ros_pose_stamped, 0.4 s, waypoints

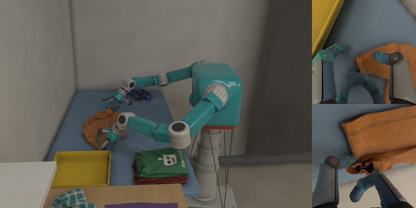R 665 -75 38, 52 35 -78, 42 69 60, 48, tips 0 -30 123, -17 0 79, 0 32 123, -98 0 106. L 601 365 32, 61 -12 -78, 78 -9 62, 48, tips 0 31 123, 48 0 123, 0 -30 123, 17 0 79. Base. Camera 262 1585 786, 6 -92 -38, -100 -8 4
right_pose: {position: {x: 0.6652, y: -0.0749, z: 0.0383}, orientation: {x: 0.294, y: 0.895, z: 0.265, w: 0.205}}
right_gripper: {position: 0.0482}
right_thumb: {thumb_x: 0.0000, thumb_y: -0.0301, thumb_z: 0.1232}
right_index: {index_x: -0.0173, index_y: 0.0000, index_z: 0.0789}
right_middle: {middle_x: 0.0000, middle_y: 0.0315, middle_z: 0.1230}
right_ring: {ring_x: -0.0980, ring_y: 0.0000, ring_z: 0.1065}
left_pose: {position: {x: 0.6012, y: 0.3654, z: 0.0321}, orientation: {x: 0.710, y: 0.623, z: 0.199, w: 0.261}}
left_gripper: {position: 0.0477}
left_thumb: {thumb_x: 0.0000, thumb_y: 0.0311, thumb_z: 0.1235}
left_index: {index_x: 0.0481, index_y: 0.0000, index_z: 0.1233}
left_middle: {middle_x: 0.0000, middle_y: -0.0300, middle_z: 0.1233}
left_ring: {ring_x: 0.0171, ring_y: 0.0000, ring_z: 0.0789}
base: {forward: 0.0000, left: 0.0000, turn_left: 0.000}

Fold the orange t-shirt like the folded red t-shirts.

right_pose: {position: {x: 0.6526, y: -0.0901, z: 0.0577}, orientation: {x: 0.277, y: 0.903, z: 0.254, w: 0.207}}
right_gripper: {position: 0.0483}
right_index: {index_x: -0.0173, index_y: 0.0000, index_z: 0.0795}
right_middle: {middle_x: 0.0000, middle_y: 0.0317, middle_z: 0.1229}
right_ring: {ring_x: -0.0978, ring_y: 0.0000, ring_z: 0.1064}
left_pose: {position: {x: 0.5733, y: 0.3668, z: 0.0634}, orientation: {x: 0.675, y: 0.674, z: 0.164, w: 0.252}}
left_thumb: {thumb_x: 0.0000, thumb_y: 0.0312, thumb_z: 0.1235}
left_index: {index_x: 0.0484, index_y: 0.0000, index_z: 0.1235}
left_middle: {middle_x: 0.0000, middle_y: -0.0301, middle_z: 0.1232}
left_ring: {ring_x: 0.0171, ring_y: 0.0000, ring_z: 0.0795}
